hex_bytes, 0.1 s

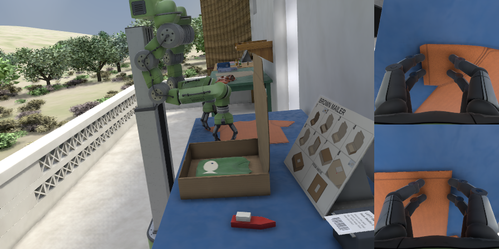R 133 523 1520, 0 100 0, -99 0 12, 46, tips 18 -31 147, 18 31 147, -18 31 147, -18 -31 147. L 89 524 1811, 0 100 0, 91 0 41, 46, tips 18 31 147, 18 -31 147, -18 -31 147, -18 31 146. Base. Camera 544, -3 26 96, 99 12 0

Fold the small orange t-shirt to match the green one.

8007FF80C800800800A3F8008008008008008008008008008008008007FF80180C800800800A22800800800800800800800800800800800800800800800
